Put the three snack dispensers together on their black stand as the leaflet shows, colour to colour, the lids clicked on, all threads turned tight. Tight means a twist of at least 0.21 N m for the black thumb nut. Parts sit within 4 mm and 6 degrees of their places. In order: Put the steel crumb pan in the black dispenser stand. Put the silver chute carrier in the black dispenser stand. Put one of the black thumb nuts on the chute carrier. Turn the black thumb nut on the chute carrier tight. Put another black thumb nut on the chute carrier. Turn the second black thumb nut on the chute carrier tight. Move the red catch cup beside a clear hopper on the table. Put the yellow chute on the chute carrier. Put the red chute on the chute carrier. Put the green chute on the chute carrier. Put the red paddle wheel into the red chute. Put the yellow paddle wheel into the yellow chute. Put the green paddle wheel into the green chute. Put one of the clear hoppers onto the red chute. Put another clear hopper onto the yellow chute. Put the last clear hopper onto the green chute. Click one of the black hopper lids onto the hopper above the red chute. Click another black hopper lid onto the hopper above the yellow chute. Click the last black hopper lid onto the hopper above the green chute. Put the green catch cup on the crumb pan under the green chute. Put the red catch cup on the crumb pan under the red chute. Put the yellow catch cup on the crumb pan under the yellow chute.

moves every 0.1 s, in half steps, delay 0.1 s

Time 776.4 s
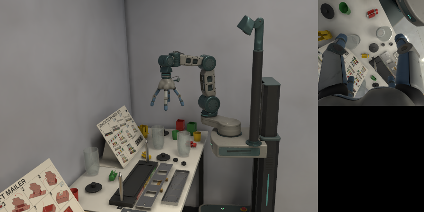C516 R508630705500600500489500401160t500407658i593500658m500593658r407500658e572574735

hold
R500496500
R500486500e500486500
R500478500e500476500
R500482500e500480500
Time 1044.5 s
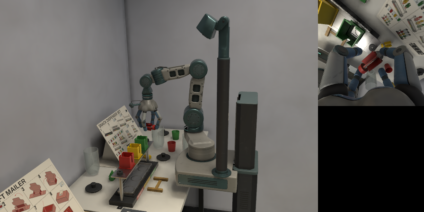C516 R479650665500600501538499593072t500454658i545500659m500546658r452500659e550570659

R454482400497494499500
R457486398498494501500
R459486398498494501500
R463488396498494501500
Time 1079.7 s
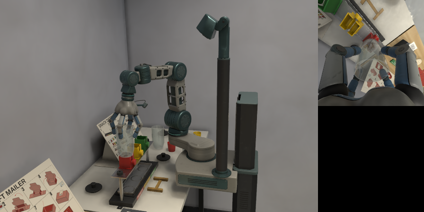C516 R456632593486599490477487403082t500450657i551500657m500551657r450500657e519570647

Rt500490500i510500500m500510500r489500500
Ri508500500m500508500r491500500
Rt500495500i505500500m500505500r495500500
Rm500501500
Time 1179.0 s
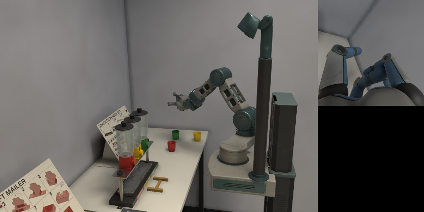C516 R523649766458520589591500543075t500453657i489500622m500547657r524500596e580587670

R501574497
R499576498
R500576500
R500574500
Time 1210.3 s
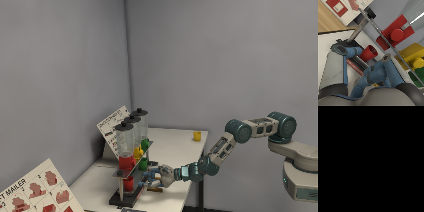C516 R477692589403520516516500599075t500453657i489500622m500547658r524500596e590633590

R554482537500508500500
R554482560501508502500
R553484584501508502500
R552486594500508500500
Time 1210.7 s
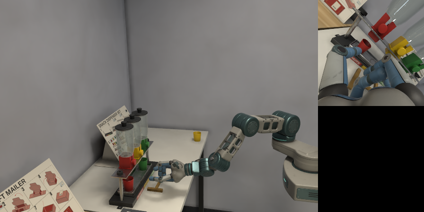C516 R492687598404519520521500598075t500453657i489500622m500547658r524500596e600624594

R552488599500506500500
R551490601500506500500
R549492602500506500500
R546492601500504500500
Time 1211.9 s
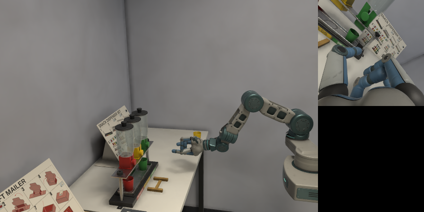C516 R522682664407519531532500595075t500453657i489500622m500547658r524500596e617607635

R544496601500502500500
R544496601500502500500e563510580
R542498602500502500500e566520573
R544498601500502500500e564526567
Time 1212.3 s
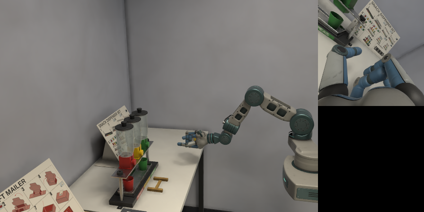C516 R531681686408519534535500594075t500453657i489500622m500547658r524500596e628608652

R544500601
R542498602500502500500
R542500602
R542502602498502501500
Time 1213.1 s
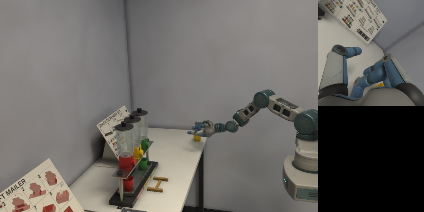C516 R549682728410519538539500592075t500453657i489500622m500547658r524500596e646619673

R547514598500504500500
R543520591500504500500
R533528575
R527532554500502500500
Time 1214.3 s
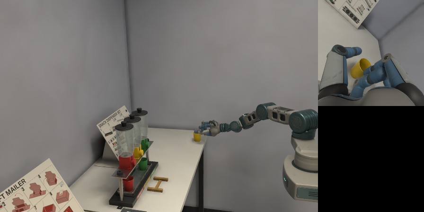C516 R562694757411519542542500591075t500453657i489500622m500547658r524500596e654642686

R508532504
R500534500
R499532498
R499524498
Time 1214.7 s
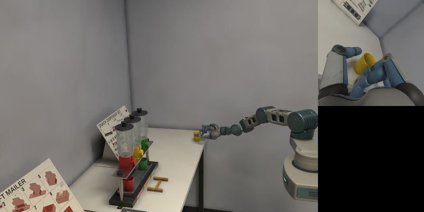C516 R563701757411520542543500590075t500453657i489500622m500547658r524500596e654648686

R500512500
hold
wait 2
Rt500507501m500497501
hold
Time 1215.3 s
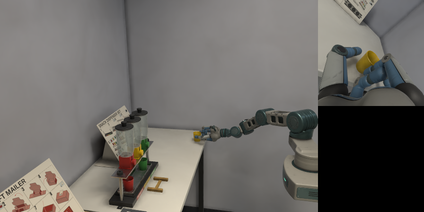C516 R563702757411519542543500590075t500453657i489500622m500547658r524500596e653650686

Rt500507500
Rt500509499m500497501
Rt500508499m500496500
Rm500496501
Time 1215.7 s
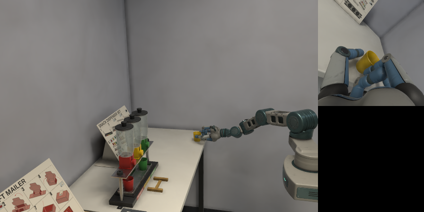C516 R563702757411519542543500590063t500462658i489500622m500544659r524500596e653650686

Rm500495500
Rm500495500
Rm500494499
Rm500494499
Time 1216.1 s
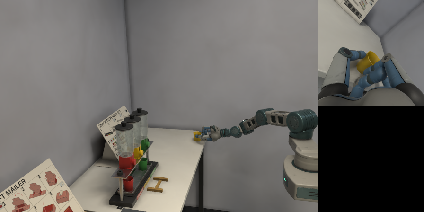C516 R563702757411519542543500590053t500467657i489500622m500539659r524500596e653650686

Rm500494499
hold
R500498500
R500492500t500502500
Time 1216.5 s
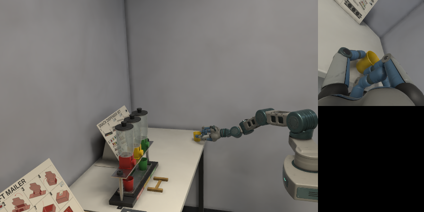C516 R563702757411519542543500590049t500466658i489500622m500535659r524500596e653650686

R499482498t500503500
R494470494t500505500e503476497
R482462485500498500500t500505499e497464492
R466464467
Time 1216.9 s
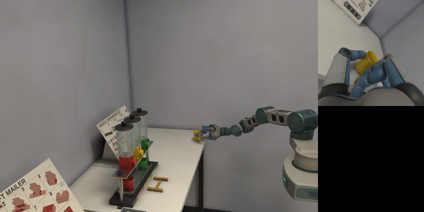C516 R562699757411519542543500590049t500467658i489500622m500535659r524500596e654646686

R449468447500496500500
R437476430
R434478421500496500500
R435484412500494500500
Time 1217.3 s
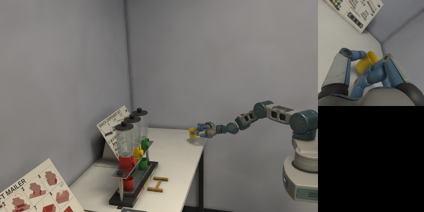C516 R553692747411519540541500591048t500468658i489500622m500536659r524500596e648636682

R440488408500494500500e460464461
R445492404500496500500e460464454
R449492403500496500500e458464455
R450494401500496500500e455468454
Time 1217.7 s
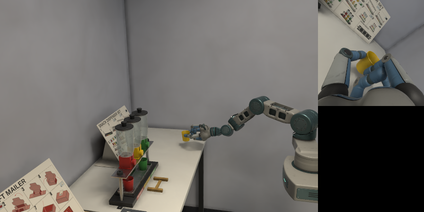C516 R540689727409519537538500593048t500468658i489500622m500536659r524500596e639627673

R452498400500496500500
R454496399502496499500
R458496398500496500500
R460496398500496500500
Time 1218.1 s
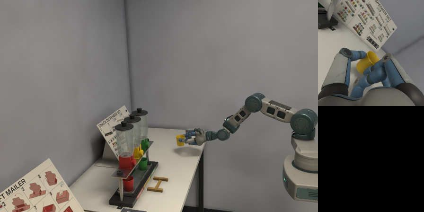C516 R530688705408519534535500594048t500468658i489500622m500536659r524500596e629620663

R461498397500496500500e451474436
R463500396500496500500e453476429
R465500396500496500500
R465498394500496500500
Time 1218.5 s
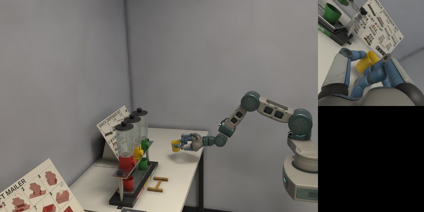C516 R522688683407519531531500595048t500468658i489500622m500536659r524500596e619615650

R465500394
R467500395500498500500e455502408
R467500395500496500500e471512413
R470502398500496500500
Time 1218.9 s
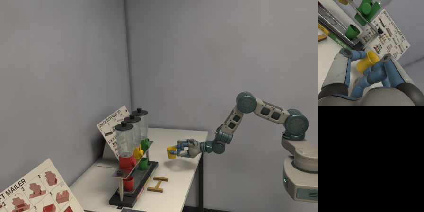C516 R514688657406519527527500596048t500468658i489500622m500536659r524500596e607613628

R468504397502498499500
R467504395502498499500
R467504395500496500500
R467504399500494500500
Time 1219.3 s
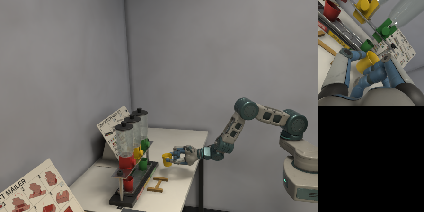C516 R508688637405520524524500597048t500468658i489500622m500536659r524500596e605616615

R465506406500494500500
R463506426501494502500
R461508447500492500500
R453506478500494500500
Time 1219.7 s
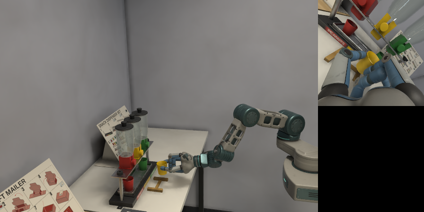C516 R501690617404519519519500598048t500468658i489500622m500536659r524500596e601620604

R445504499
R448502507500498500500
R460500507
R479498507
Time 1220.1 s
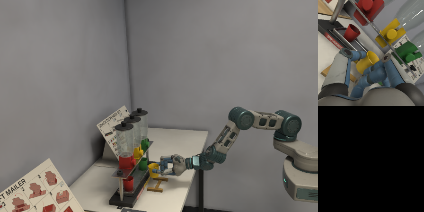C516 R490691614403519517517500599048t500468658i489500622m500536659r524500596e595623604

hold
hold
hold
R491502499
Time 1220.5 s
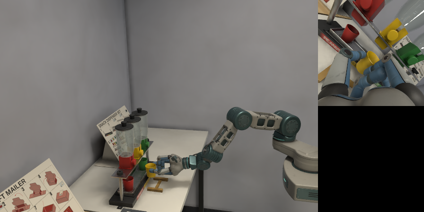C516 R487690615403519516517500599048t500468658i489500622m500536659r524500596e594623606

R481502500
R472502503
R466500507
R464502506
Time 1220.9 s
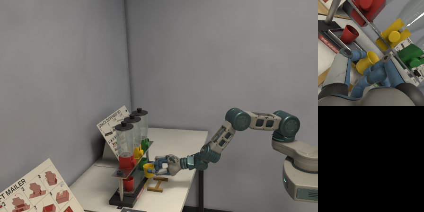C516 R483691615403519516516500599048t500468658i489500622m500536659r524500596e592625606

R464500506
R464500506
R465500508
R464500506
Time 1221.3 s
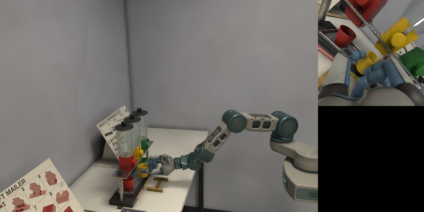C516 R474691617403519516517500599048t500468658i489500622m500536659r524500596e586628607

R468500504
R476500504
R482498504
R488500502
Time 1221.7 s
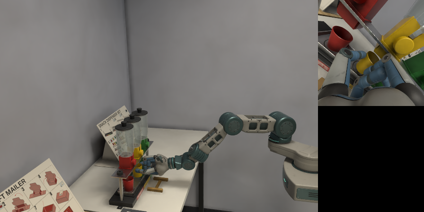C516 R468691618403519516517500599048t500468658i489500622m500536659r524500596e583631608

R492504503
R497506503t500499499
R497512503t500498499
R496514501t500497499
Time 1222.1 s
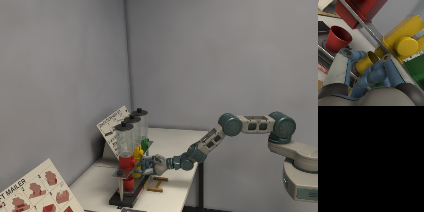C516 R467692618403519516516500599049t500467658i489500622m500535659r524500596e583633608

R498512501t500499499
R502510499t500501499
R503508501t500504500
R500506500
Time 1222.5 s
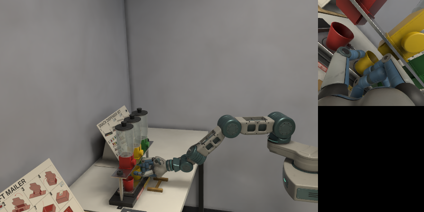C516 R466695618403519516516500599049t500465657i489500622m500534659r524500596e582634608

R500504500
R500504500
hold
hold
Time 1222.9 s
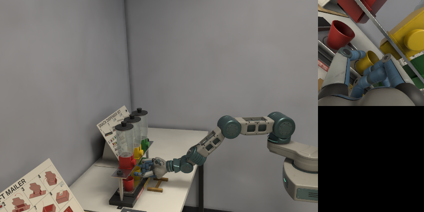C516 R466696618403519516516500599048t500467658i489500622m500534659r524500596e582635608

hold
R500498500
R501498502
hold
R501498502
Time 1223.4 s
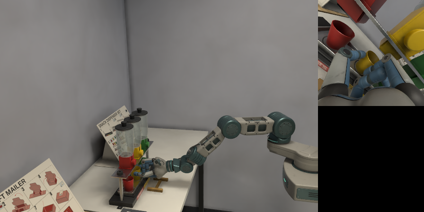C516 R466695618403519516516500599048t500467658i489500622m500534659r524500596e582635608

R501500502
hold
R500502500
hold
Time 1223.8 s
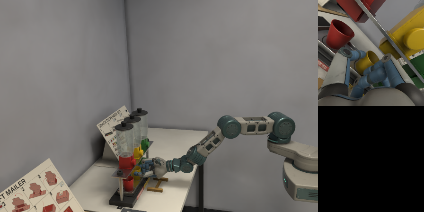C516 R467696619403519516516500599048t500467658i489500622m500534659r524500596e582635608

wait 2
Rt500494500m500504500
Rt500495498m500503499
Rm500503499
Rt500493500m500503499
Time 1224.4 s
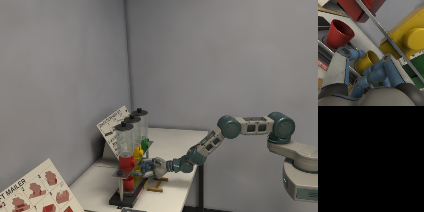C516 R466696618403519516516500599054t500463657i489500622m500536659r524500596e582635608

Rt500490502m500504500
Rm500504500
Rm500505500
Rt500499500m500504500
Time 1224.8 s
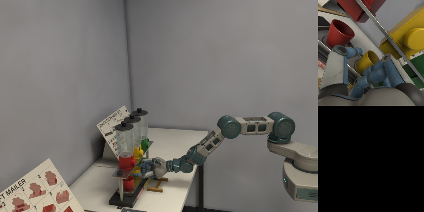C516 R466696618403519516516500599067t500454658i489500622m500540658r524500596e582635608

Rm500504500
Rm500505500
hold
hold
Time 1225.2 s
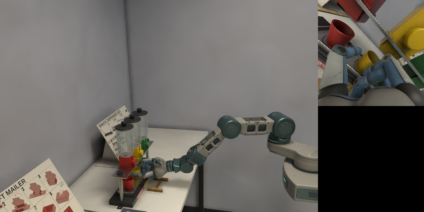C516 R466696618403519516516500599073t500453658i489500622m500545658r524500596e582635608

R506500500
R514498497
R518496498
R520496496
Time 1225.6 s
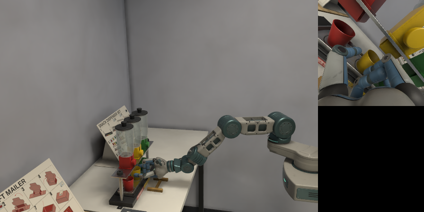C516 R468696618403519516516500599076t500453658i489500622m500547658r524500596e583634608

R532496494
R550492492e530480494
R568482488
R582476487
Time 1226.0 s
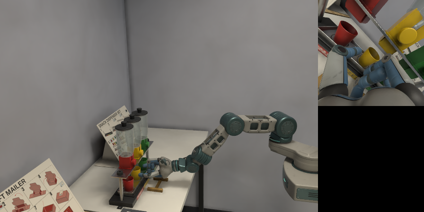C516 R477694617403519516516500599076t500453658i489500622m500547658r524500596e589628607

R590472485
R592472484
R578470487
R561470488
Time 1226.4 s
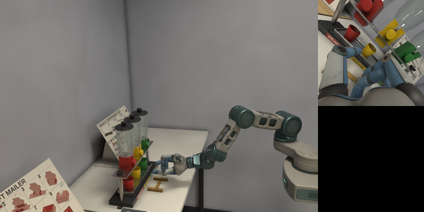C516 R494689614403519516516500599076t500453658i489500622m500547658r524500596e598620604

R547466491
R536464494
R520476497
hold
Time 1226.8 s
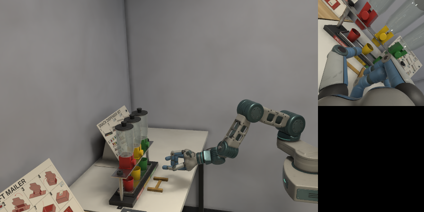C516 R505682612403519516516500599076t500453658i489500622m500547658r524500596e606612603

hold
hold
hold
hold
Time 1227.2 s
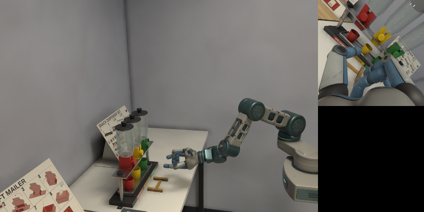C516 R506681612403519516516500599076t500453658i489500622m500547658r524500596e607612603

hold
hold
hold
hold
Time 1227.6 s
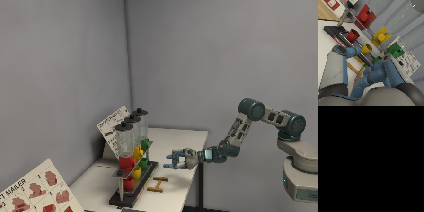C516 R506681612403519516516500599076t500453658i489500622m500547658r524500596e607612603

hold
hold
hold
hold
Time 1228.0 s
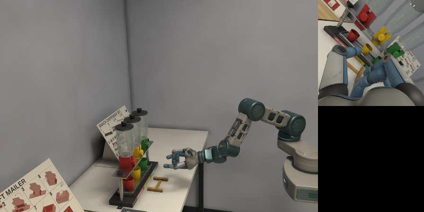C516 R506681612403519516516500599076t500453658i489500622m500547658r524500596e607612603

done
